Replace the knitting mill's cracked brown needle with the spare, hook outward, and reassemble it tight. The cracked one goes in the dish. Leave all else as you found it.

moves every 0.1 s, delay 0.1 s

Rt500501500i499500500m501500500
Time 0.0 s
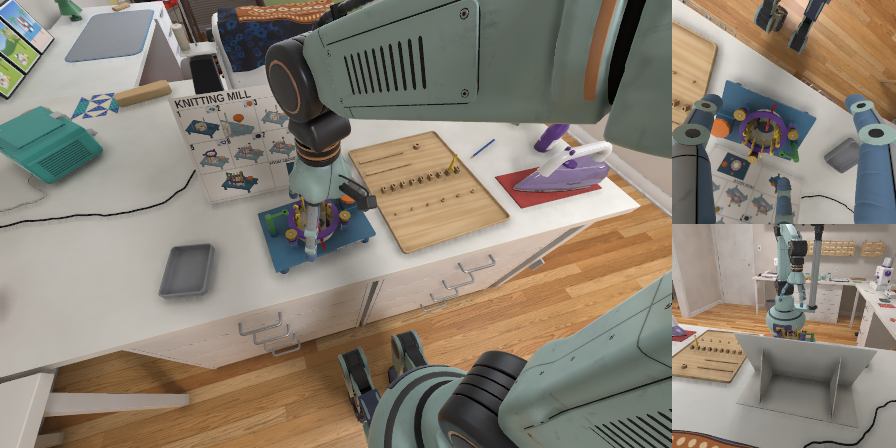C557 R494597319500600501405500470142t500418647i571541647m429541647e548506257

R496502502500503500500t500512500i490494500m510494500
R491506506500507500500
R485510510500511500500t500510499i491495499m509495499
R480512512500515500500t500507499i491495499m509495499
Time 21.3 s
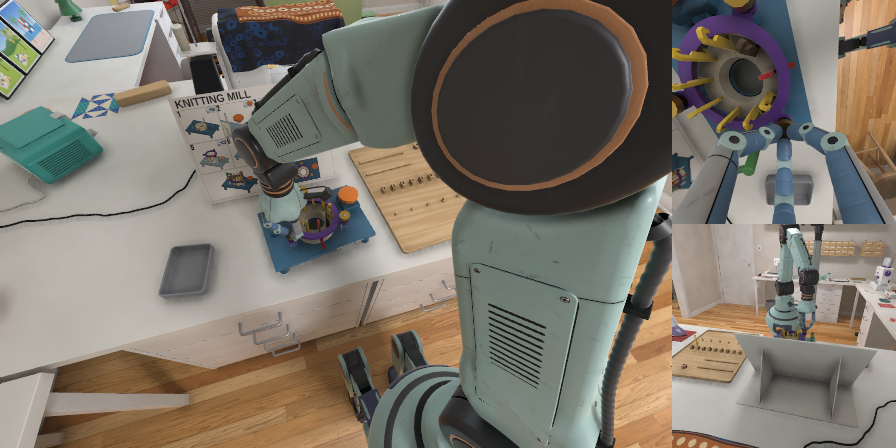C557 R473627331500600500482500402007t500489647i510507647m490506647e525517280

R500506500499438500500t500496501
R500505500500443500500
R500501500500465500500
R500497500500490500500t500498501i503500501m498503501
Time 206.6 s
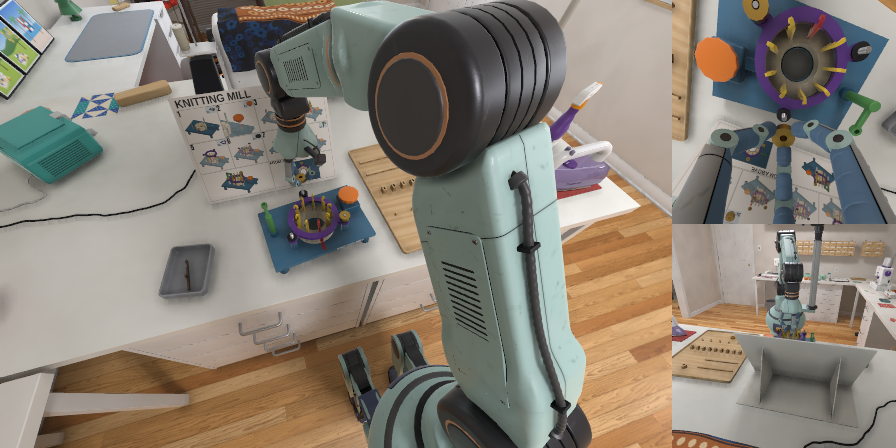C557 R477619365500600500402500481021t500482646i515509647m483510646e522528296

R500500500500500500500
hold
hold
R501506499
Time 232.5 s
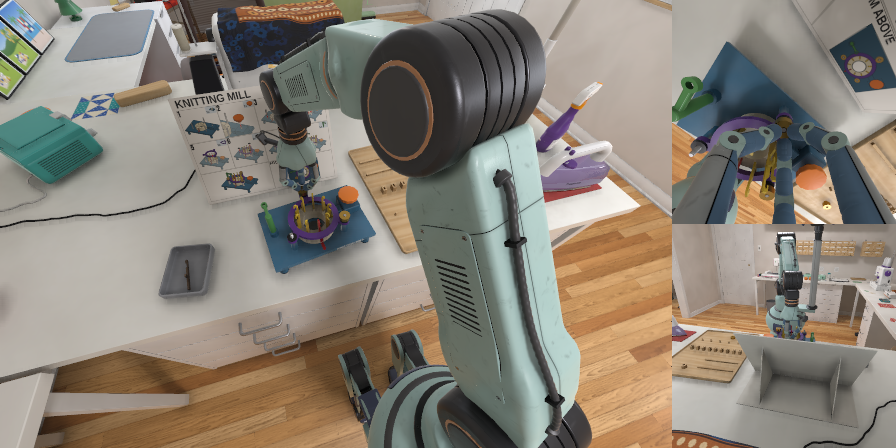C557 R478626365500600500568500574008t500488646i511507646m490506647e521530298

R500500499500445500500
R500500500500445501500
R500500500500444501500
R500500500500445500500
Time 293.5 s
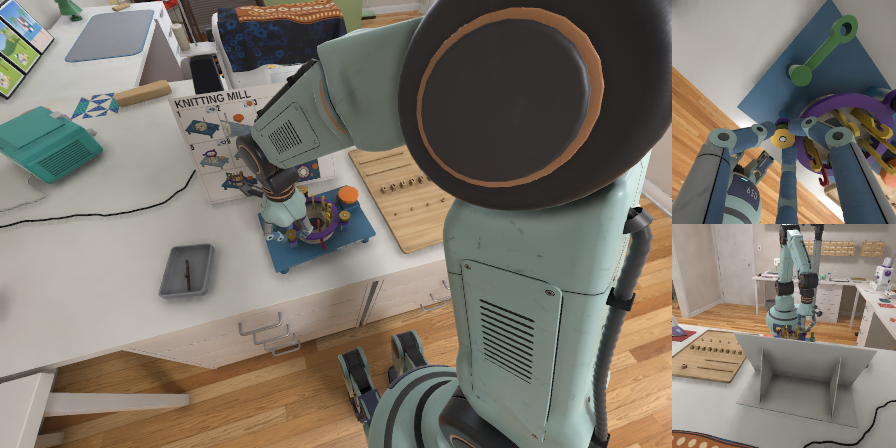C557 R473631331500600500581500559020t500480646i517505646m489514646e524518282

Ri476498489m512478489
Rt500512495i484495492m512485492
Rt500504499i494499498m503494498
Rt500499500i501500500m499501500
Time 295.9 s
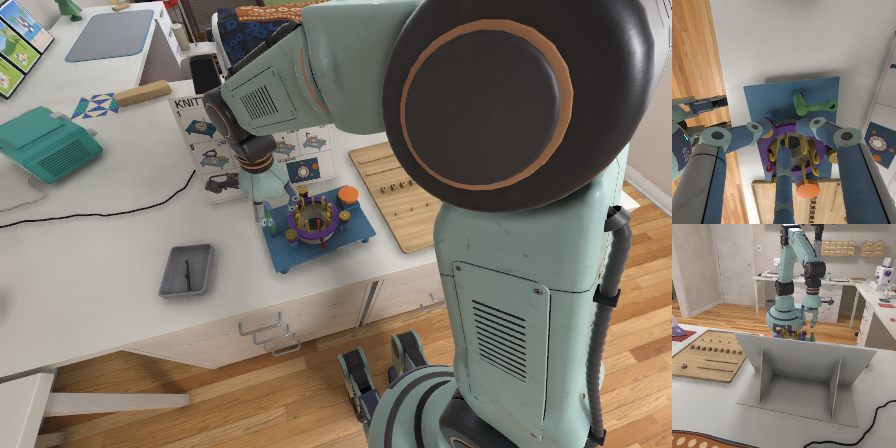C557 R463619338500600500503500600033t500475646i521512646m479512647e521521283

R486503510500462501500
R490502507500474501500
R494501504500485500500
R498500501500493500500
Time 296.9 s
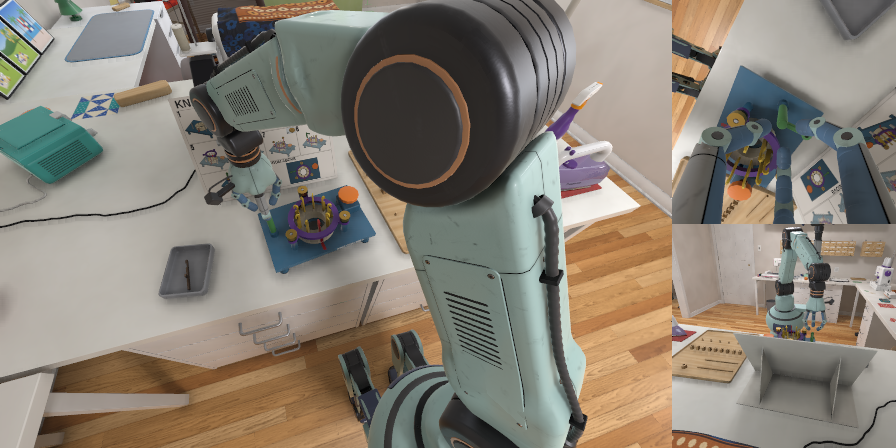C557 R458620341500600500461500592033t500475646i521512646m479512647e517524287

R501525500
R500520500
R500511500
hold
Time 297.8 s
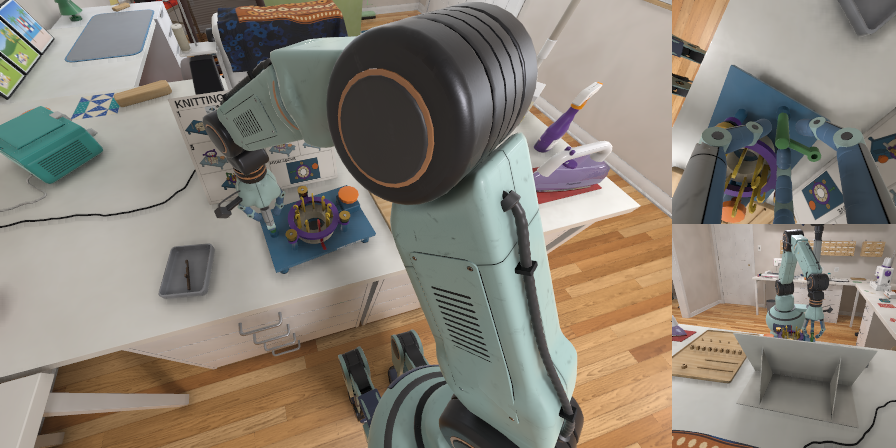C557 R458630341500600500460500592029t500478646i519511646m480512647e515526289

Rt500505500i496498500m504497500
Rt500504500m504497500
Rt500505500i496498500m504497500
Rt500505500i496498500m505498500
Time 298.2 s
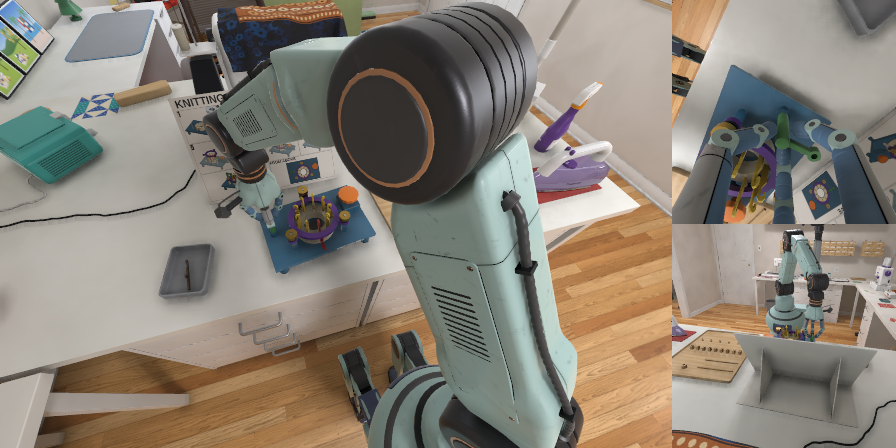C557 R459630341500600500460500592018t500483646i515509646m485508647e515526289

Rt500505500i496498500m505498500
Rt500499500i496498500m505497500
Rt500504498i495497498m506496497
Rt500514492i485491490m516491489
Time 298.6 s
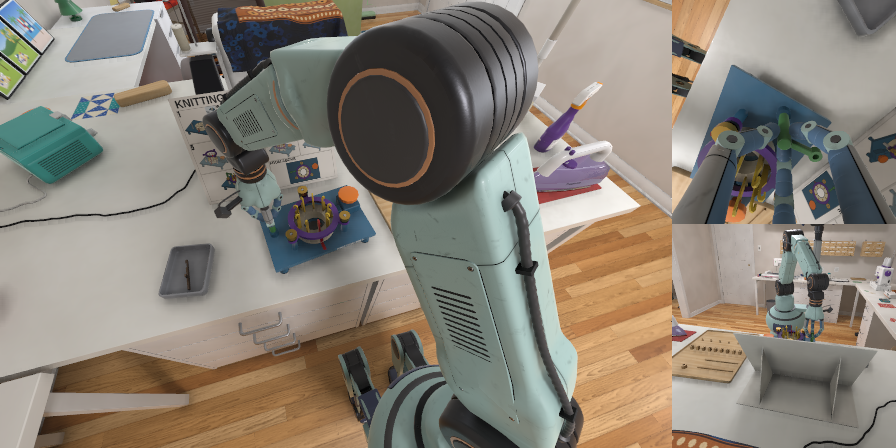C557 R459630341500600500460500592013t500485647i513507647m488507648e515526289

Rt500523487i476486482m525486481
Rt500524486i473485479m527485478
Ri474485480
Rt500522487
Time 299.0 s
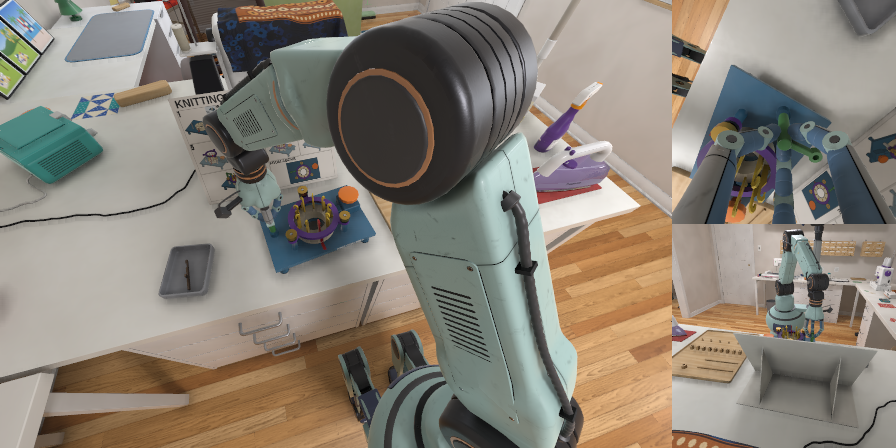C557 R459630341500600499460500592009t500488646i511507646m489506646e515526289

hold
Rm526484480
R500500500501510500500
R500500500501527500500
R500500500500538500500
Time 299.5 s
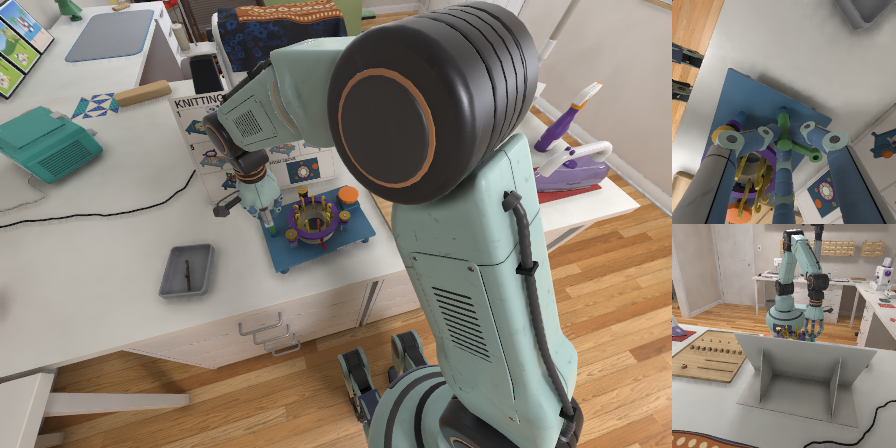C557 R458630341500600500485500599009t500488646i511507646m489506646e515526289

R500500500500542500500
R500500500500542500500
R500500500500542500500
R500500500500543499500
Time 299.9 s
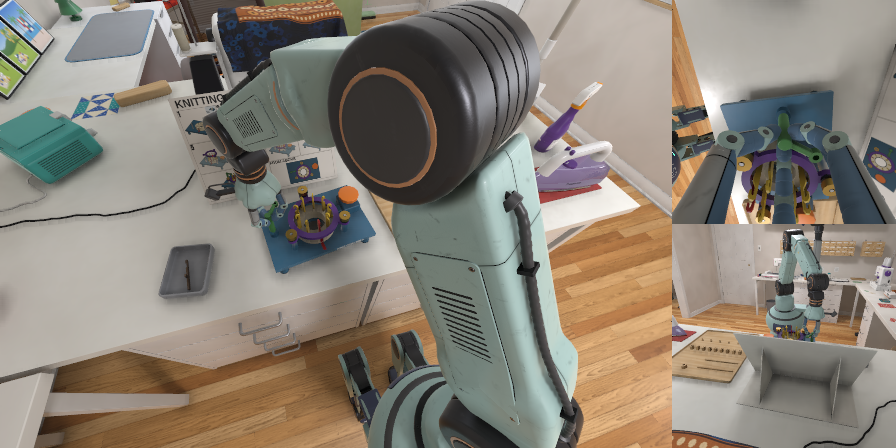C557 R459630341500600500547500588009t500488646i511507646m489506646e515526289

R500500500500542499500
R500500500500542500500
R500500500500542500500
R500502500500532500500
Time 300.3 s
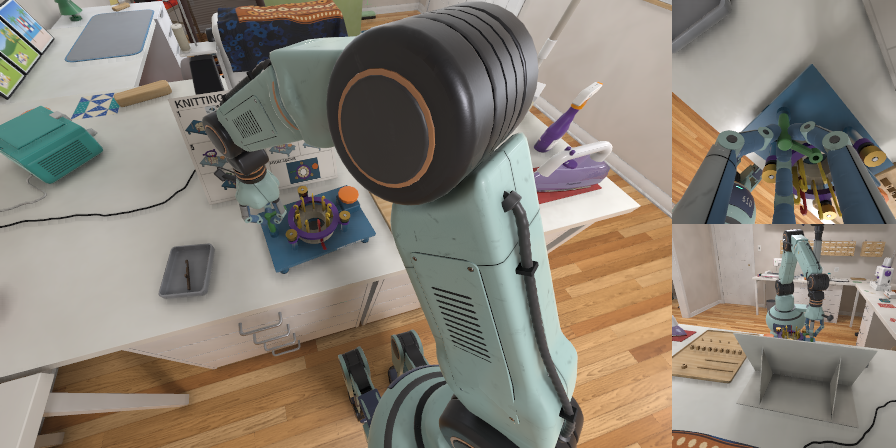C557 R458630341500600500587500550009t500488646i511507646m489506646e515526289

R500506500500516500500
R500509501
R500512501
R500515501
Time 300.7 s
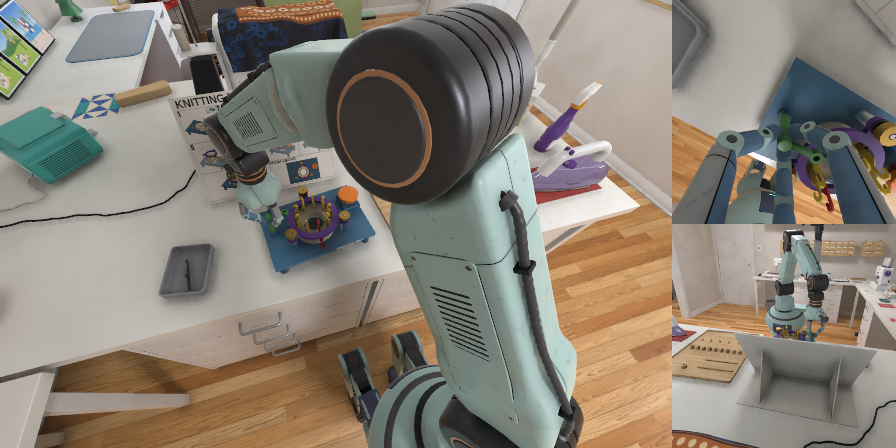C557 R458631341499600500593500537009t500488646i511506645m489506646e514527290

R500516501
R500517501
hold
R500514501
R500509501
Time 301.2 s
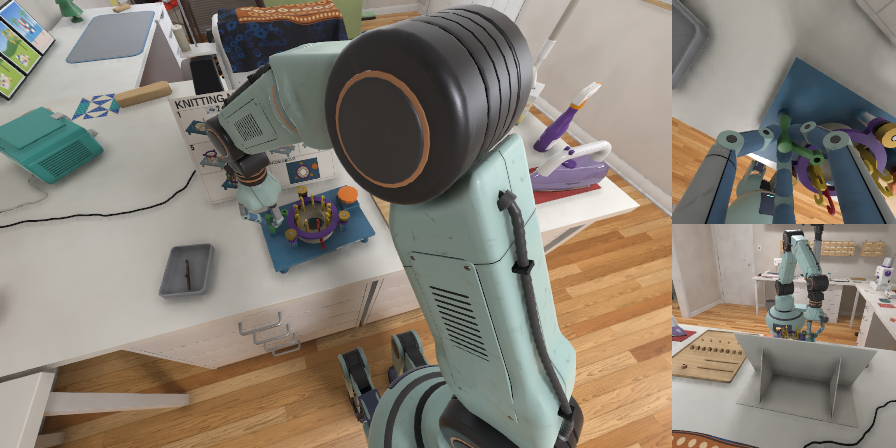C557 R458631341499600500593501537009t500488645i511507645m489507645e514527290

R500506501
R500504502
R500503502
hold
R500503501
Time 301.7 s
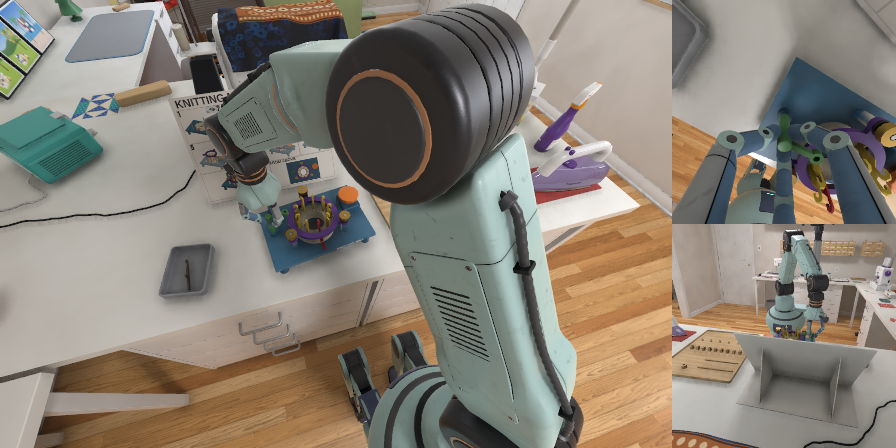C557 R458631341500600500593500537009t500488646i511507645m489507646e514527289

hold
hold
R500502502
R500500502
R500498501
R500497501
Rm527484479
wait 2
Rt500512494i486492492m515491491
Rt500501500i499500500m501500500
Rt500498500i502501500m498501500
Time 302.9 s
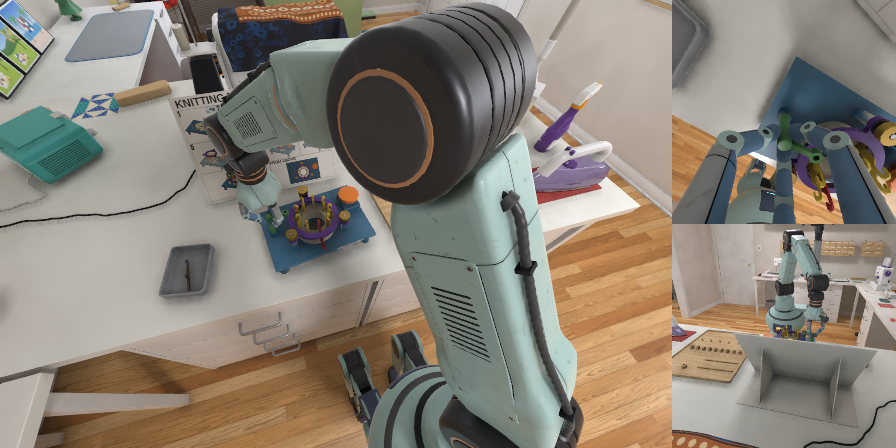C557 R459630341500600500593500537011t500487646i512507646m488507647e515526289

Rt500496499i503502499m497502499
Rt500490499i509505499m492505499
Rt500490500i508504501m491505500
Rm493504501
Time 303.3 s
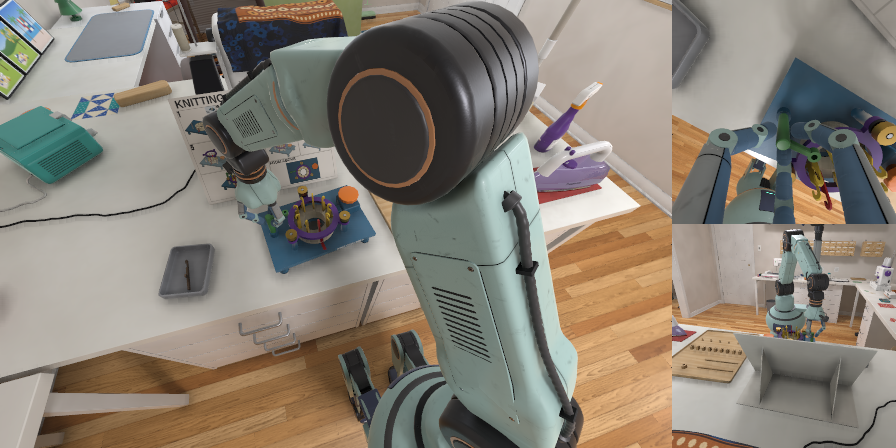C557 R458630341500600500593500537028t500477646i519511645m481511646e515526289

Ri503501501m497501500
hold
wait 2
R500489500t500488500i511507500m489507500
R501477500500499500500t500476500i522513500m479513500
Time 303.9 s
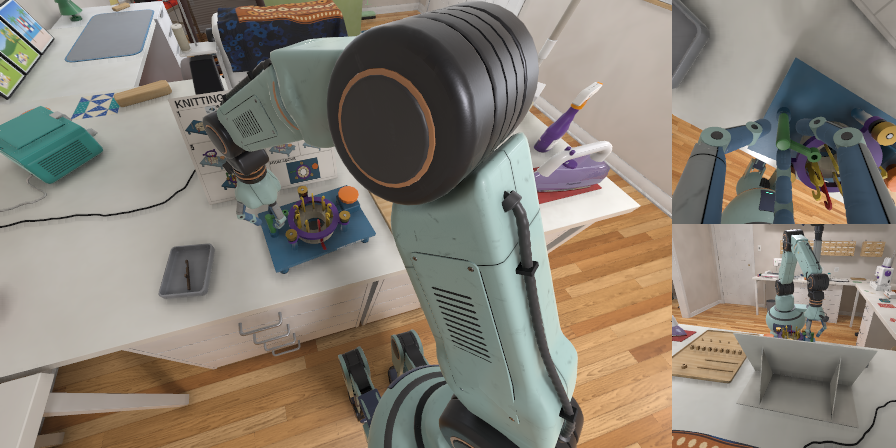C557 R459629341500600500593500537035t500474646i522512646m478512646e515526288

R503467497500496500500t500467500i530517500m471517500
R506461493500492500500t500464500i533519500m468519500
R513461485500482500500t500469501i531518500m470517500
R520463479500474500500i520512499m480512499
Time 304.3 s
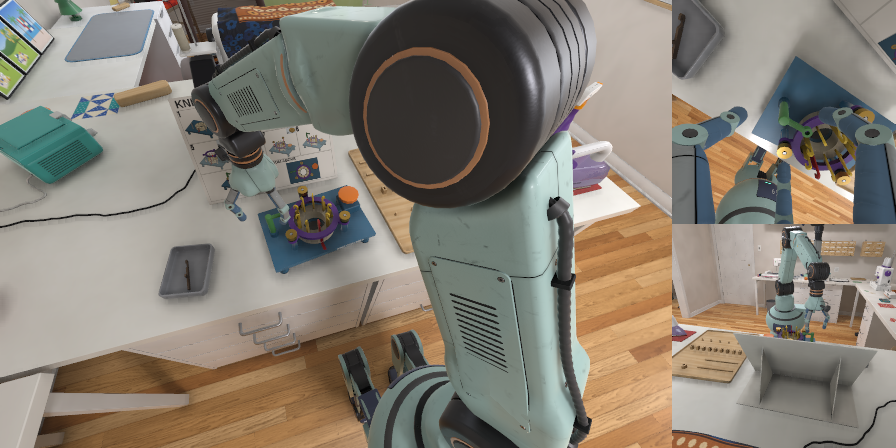C557 R461614339500600500589500546115t500434647i556532648m444533648e522519282

R522468478500472500500t500491499
R520472480500475500500t500496499
R516476482499478499500
R513480486499482499500
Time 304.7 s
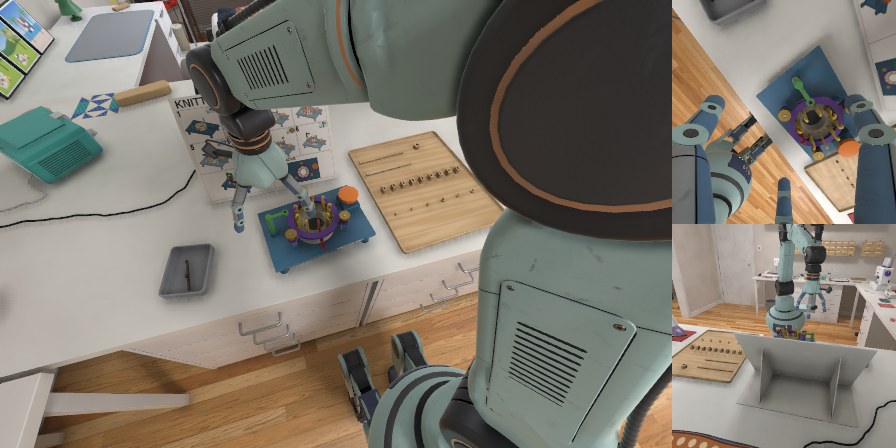C557 R470601329499600501564500577142t500419647i571541647m429541646e532512272

R510486490499487500500
R507490493500491500500
R504494495500495500500
R502497497499497500500
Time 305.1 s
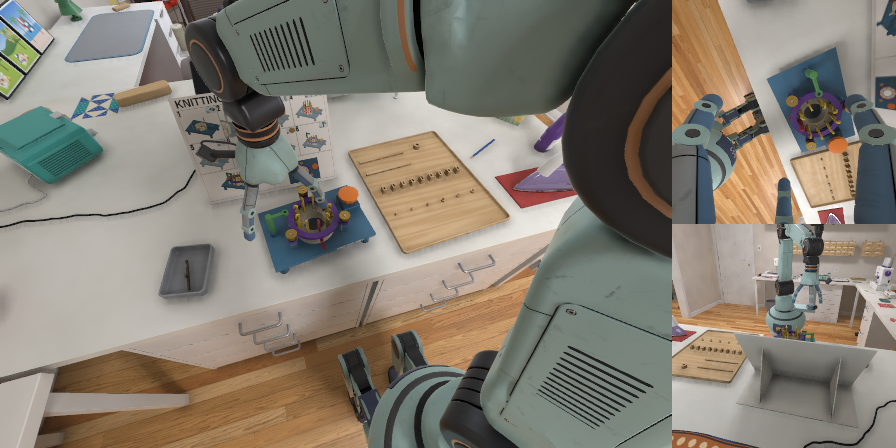C557 R474595325500600501548500587142t500418647i571541647m429541646e536510268

hold
hold
hold
hold
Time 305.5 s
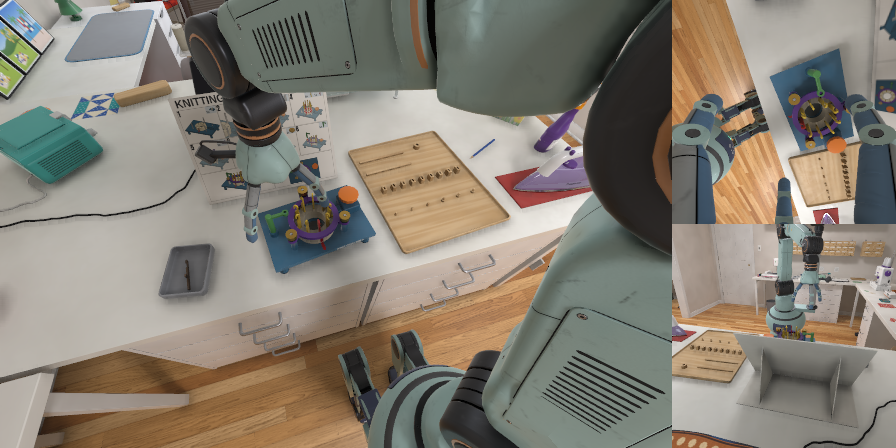C557 R474594324500600500547501588142t500418647i571541647m429541646e536510268

hold
hold
hold
hold
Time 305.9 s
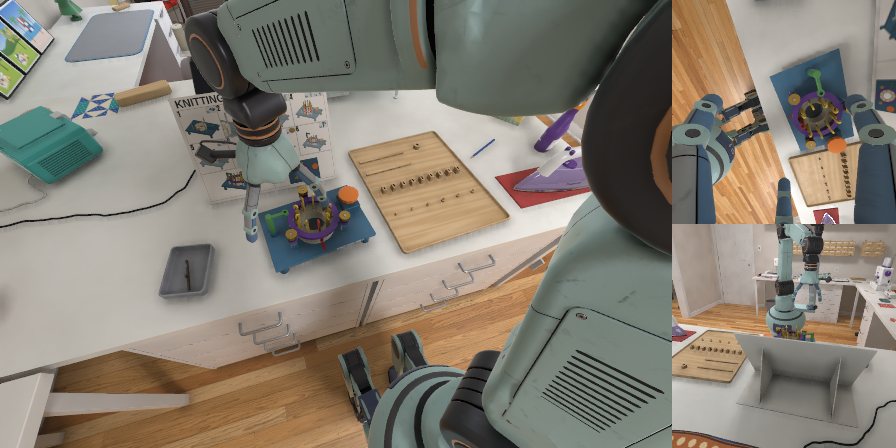C557 R474594324500600500547501588142t500418647i571541647m429541646e536510268

hold
hold
hold
hold
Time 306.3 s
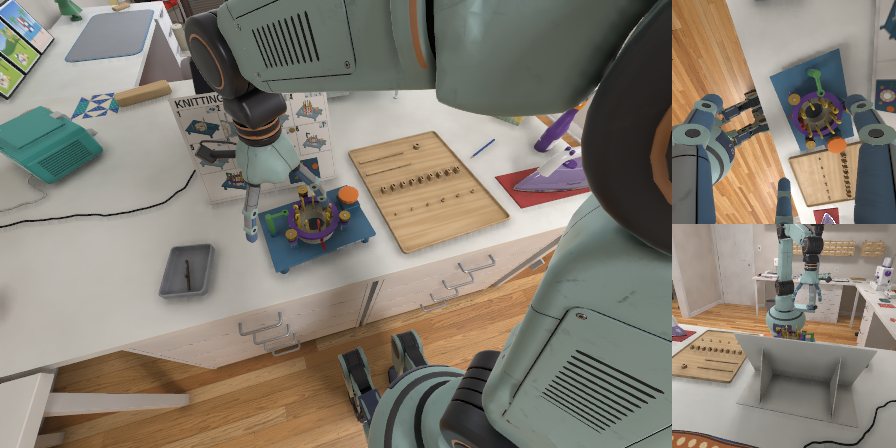C557 R474594324500600500547501588142t500418647i571541647m429541646e536510268

done
